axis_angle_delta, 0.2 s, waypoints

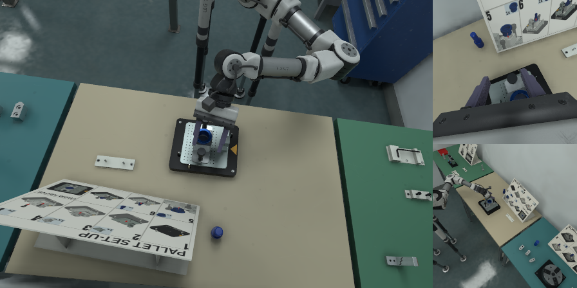R 755 -91 145, 66 -12 -75, -18 -98 0, 62. Base. Camera 1048 -114 777, -42 7 -90, -8 99 11

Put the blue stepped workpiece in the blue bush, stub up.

position: 5.1 1.4 -0.4; rotation: 0.00 0.00 1.00 2.0; gripper: 4.3
base: 0.0 0.0 0.0
